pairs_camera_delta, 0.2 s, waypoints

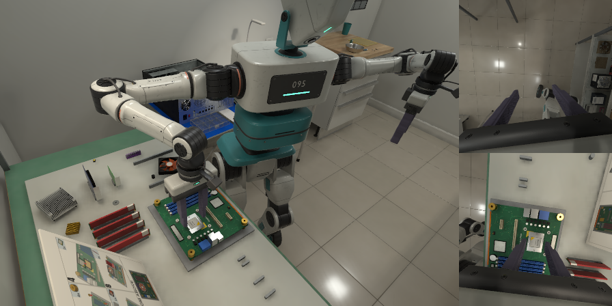R -103 181 767, -6 79 61, -80 33 -50, 49. L 604 -68 957, -7 78 63, -67 43 -61, 90. Base. Camera 703, 7 -78 -63

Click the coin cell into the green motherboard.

R: position x=+1 y=-14 z=-10 rotation rx=+0.1 ry=+0.0 rz=+0.0 | L: position x=+0 y=+0 z=+0 | base forward=+0 left=+0 turn_left=+0.0
